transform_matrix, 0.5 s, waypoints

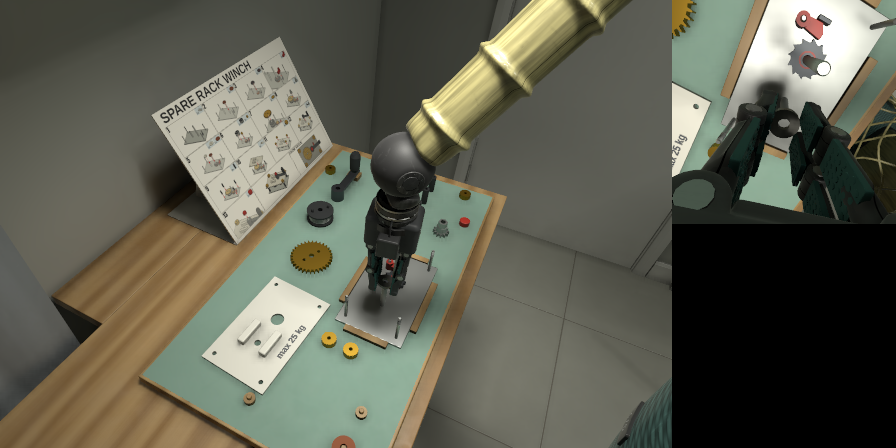R 583 6 105, 0 0 -100, -90 -44 0, 23. Camera 309 438 701, 49 -54 -69, -73 -69 2
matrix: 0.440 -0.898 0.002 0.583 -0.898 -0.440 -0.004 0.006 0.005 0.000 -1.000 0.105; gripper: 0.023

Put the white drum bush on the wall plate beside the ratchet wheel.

matrix: 0.439 -0.898 0.006 0.582 -0.898 -0.440 -0.003 0.005 0.005 -0.004 -1.000 0.097; gripper: 0.016
